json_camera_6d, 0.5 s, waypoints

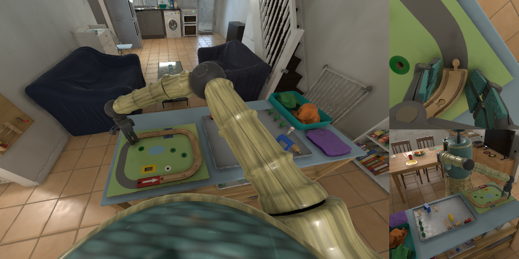R -388 54 803, 0 67 74, -67 -55 49, 56. Base. Camera 661, 0 -68 -74
{"arm": {"position": [-0.388, 0.054, 0.803], "rotation": [-0.739, 0.497, -0.455, -0.674, -0.550, 0.494], "gripper": 0.056}, "base": [0.000, 0.000, 0.000]}

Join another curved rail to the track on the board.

{"arm": {"position": [-0.371, 0.033, 0.777], "rotation": [-0.727, 0.507, -0.463, -0.687, -0.541, 0.486], "gripper": 0.056}, "base": [0.000, 0.000, 0.000]}
